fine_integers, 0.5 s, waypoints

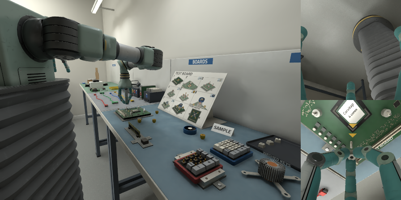R 519 -303 77, 0 0 -100, -71 71 0, 7, tips 0 -11 146, 11 6 146, -10 6 146. L 444 90 283, 0 0 -100, 0 -100 0, 142, tips 0 82 147, 71 -41 147, -71 -41 147. Base. Camera -409 -476 300, 97 2 -22, 1 -100 -1
51877,-30326,7699,11988,-28993,14,738,0,-1060,14589,1108,617,14562,-1036,563,14594,44377,9015,28281,-31396,-17,27,14210,0,8201,14657,7109,-4105,14653,-7109,-4104,14653,0,0,0

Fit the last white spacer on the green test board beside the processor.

51904,-30319,7157,12024,-29006,8,0,0,-313,14217,154,106,14015,-62,-16,14031,44374,9011,28277,-31384,-19,12,14210,0,8202,14656,7110,-4106,14652,-7110,-4104,14652,1,-6,3
